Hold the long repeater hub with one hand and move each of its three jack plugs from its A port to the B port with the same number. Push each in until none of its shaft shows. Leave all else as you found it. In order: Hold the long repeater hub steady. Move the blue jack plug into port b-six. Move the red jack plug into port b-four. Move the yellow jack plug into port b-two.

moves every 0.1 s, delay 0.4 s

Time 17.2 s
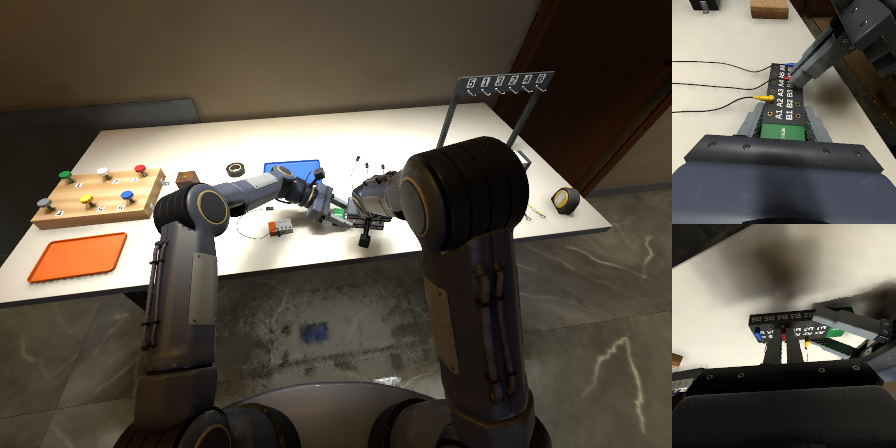C550 R522652385505586551401500511007e530548299 L511657389586550491489500401055e440590329

hold
R500503499
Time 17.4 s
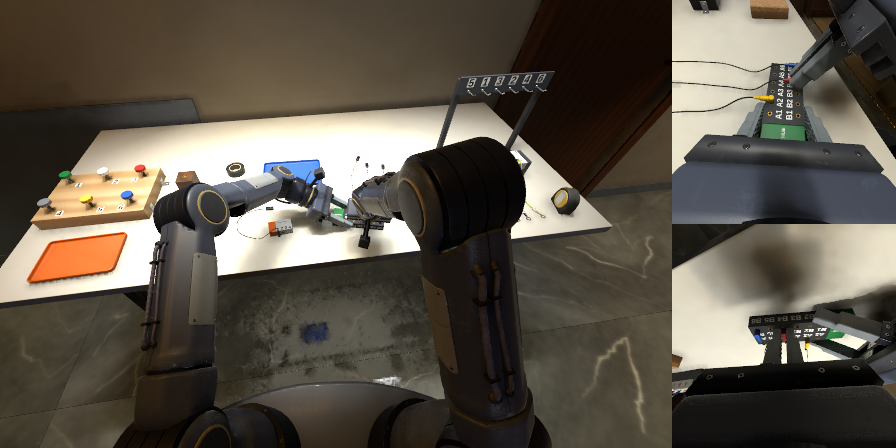C550 R522653385506586551401500511007e529549299 L511657389586550491489500401055e440590329

R501500499
R501499499
hold
R500499499
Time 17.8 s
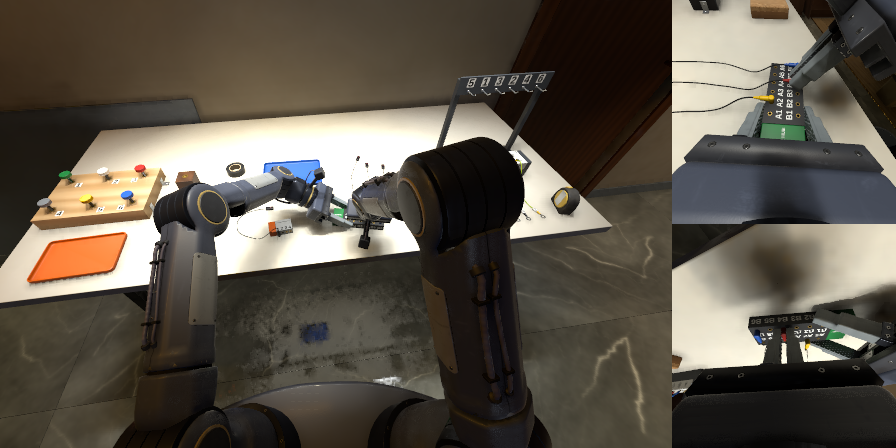C550 R522653385505586551401500511007e529549299 L511657389586550491489500401055e440590329

hold
R500499499500500500510
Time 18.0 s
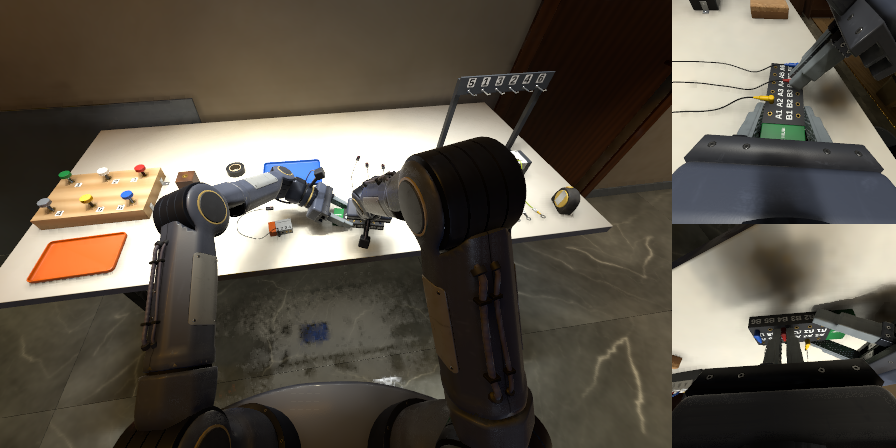C550 R522653384505586550401500510007e530549299 L511657389586550491489500401055e440590329

R500499499500500500507
hold
hold
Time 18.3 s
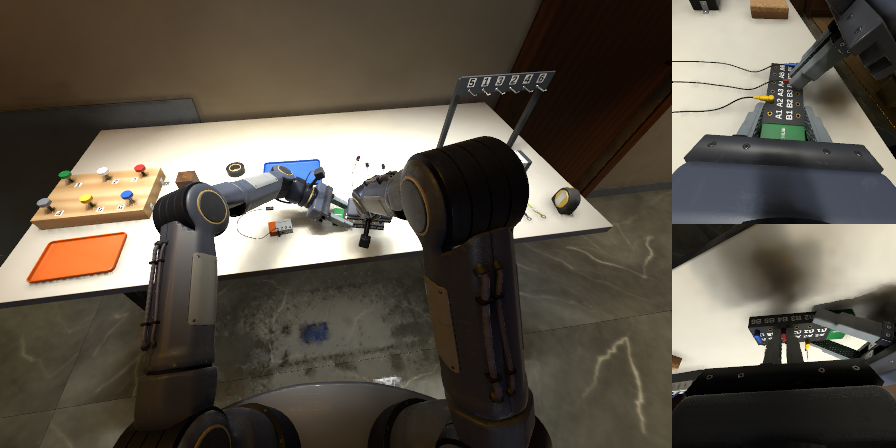C550 R522653384505586550401500511007e530548299 L511657389586550491489500401055e440589329

hold
hold
R501499499
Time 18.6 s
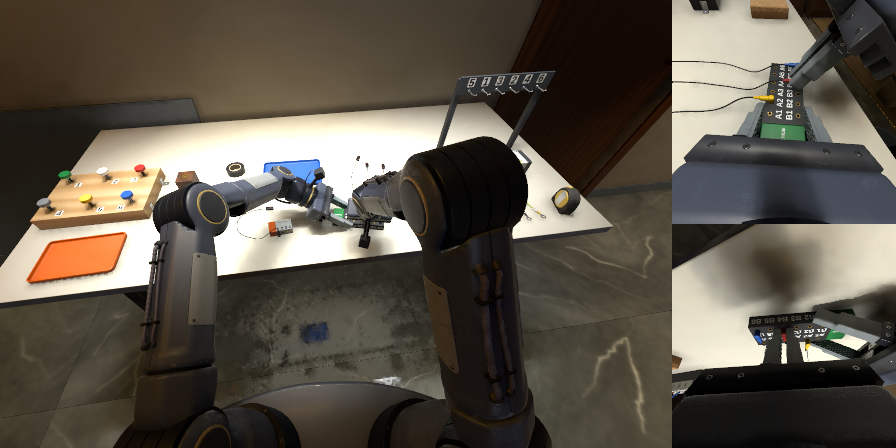C550 R522653384505586550401500511007e530548299 L511657389586550491489500401055e440589329

R501495500
R500490500
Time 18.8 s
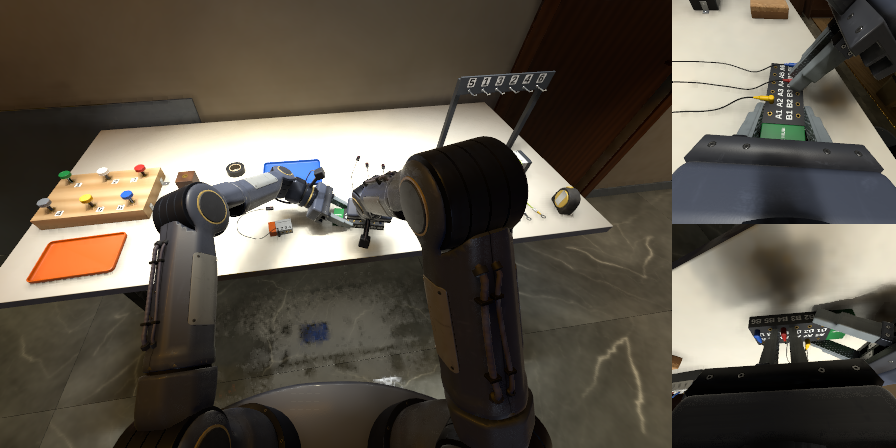C550 R522653384505586550401500511014e530548299 L511657389586550491489500401055e440589329

R497486504
R493485508
R488490515
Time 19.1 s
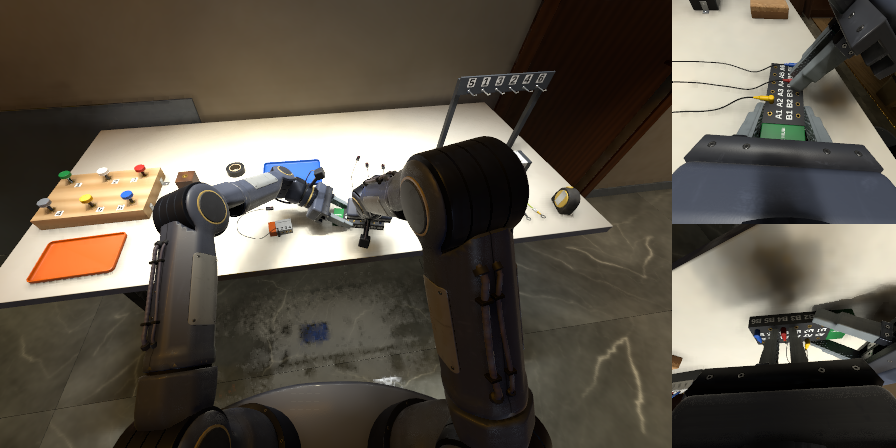C550 R522653384505586550401500511014e530548299 L511657389586550491489500401055e440589329

R485497520
R485504520
